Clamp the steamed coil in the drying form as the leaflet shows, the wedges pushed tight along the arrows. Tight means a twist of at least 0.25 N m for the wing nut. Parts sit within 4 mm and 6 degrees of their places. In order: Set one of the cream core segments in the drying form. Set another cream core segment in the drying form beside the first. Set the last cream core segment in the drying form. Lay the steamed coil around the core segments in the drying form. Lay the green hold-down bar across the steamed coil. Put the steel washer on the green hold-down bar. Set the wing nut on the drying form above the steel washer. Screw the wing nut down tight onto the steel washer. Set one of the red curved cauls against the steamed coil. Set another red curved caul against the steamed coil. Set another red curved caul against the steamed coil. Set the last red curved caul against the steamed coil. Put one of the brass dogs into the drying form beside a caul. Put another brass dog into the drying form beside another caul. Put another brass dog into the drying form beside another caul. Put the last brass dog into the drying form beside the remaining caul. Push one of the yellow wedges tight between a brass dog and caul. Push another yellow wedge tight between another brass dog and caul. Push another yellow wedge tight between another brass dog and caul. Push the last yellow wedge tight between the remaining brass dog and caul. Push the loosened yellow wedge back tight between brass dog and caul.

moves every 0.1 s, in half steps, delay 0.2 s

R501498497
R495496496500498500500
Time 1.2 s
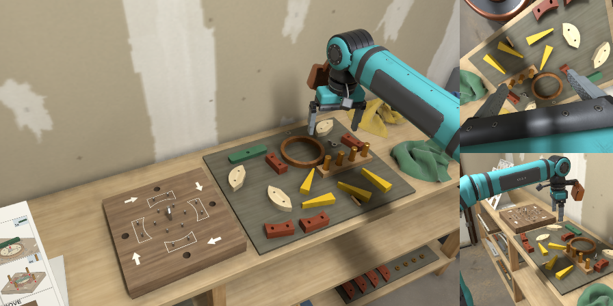C542 R571657442500600500401500489110

R486494489503496501500
R467492479505490502500
R444494466508484503500
R416496451513474503500
R389498438515466503500
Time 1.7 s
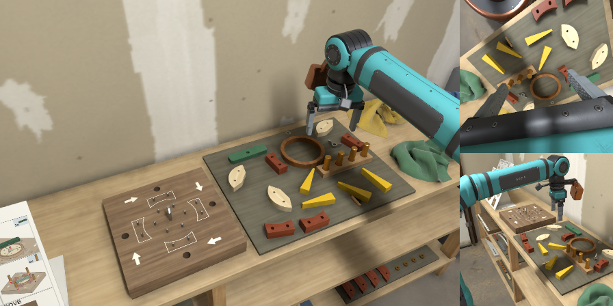C542 R569656441500600501401500487110

R369498426518460504500
R357496419519458506500
R350496415518456509500
R348496414517456511500
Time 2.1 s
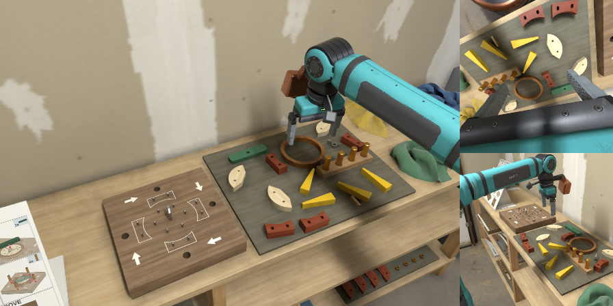C542 R552656432498600509405501470110

R347496412518456513500
R347496412516456514500
R349496412516456514500
R352496414514456515500
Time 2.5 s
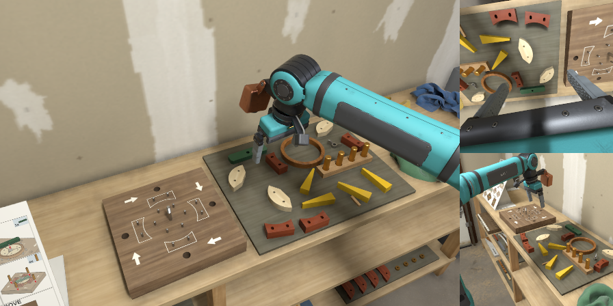C542 R527656418490598518415501447110

R365498421513460516500
R384498432509466513500
R414496447506474512500
R441496463505482509500
